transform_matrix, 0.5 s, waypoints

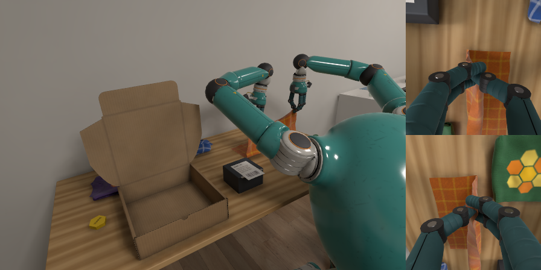R 550 -137 980, 5 1 -100, -98 -19 -5, 0, tips 0 -3 145, 12 -2 146, -12 4 147. L 499 142 977, 0 27 -96, 99 16 5, 0, tips 0 4 141, 12 8 141, -12 -1 145. Base. Camera -398 628 1362, 89 -25 -39, -30 -95 -9
right matrix: 0.187 -0.981 0.048 0.550 -0.982 -0.187 0.012 -0.137 -0.002 -0.049 -0.999 0.980; gripper: 0.000; thumb: 0.000 -0.003 0.145; index: 0.012 -0.002 0.146; middle: -0.012 0.004 0.147
left matrix: -0.170 0.985 0.002 0.499 0.949 0.163 0.269 0.142 0.265 0.048 -0.963 0.977; gripper: 0.000; thumb: 0.000 0.004 0.141; index: 0.012 0.008 0.141; middle: -0.012 -0.001 0.145
base: 0.000 0.000 0.000

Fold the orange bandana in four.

right matrix: 0.188 -0.981 0.040 0.546 -0.982 -0.188 0.005 -0.138 0.003 -0.040 -0.999 0.974; thumb: 0.000 0.023 0.127; index: 0.012 -0.021 0.134; middle: -0.012 -0.020 0.134
left matrix: -0.166 0.986 -0.013 0.494 0.949 0.164 0.270 0.141 0.268 0.032 -0.963 0.971; thumb: 0.000 -0.014 0.130; index: 0.012 0.017 0.135; middle: -0.012 0.018 0.134
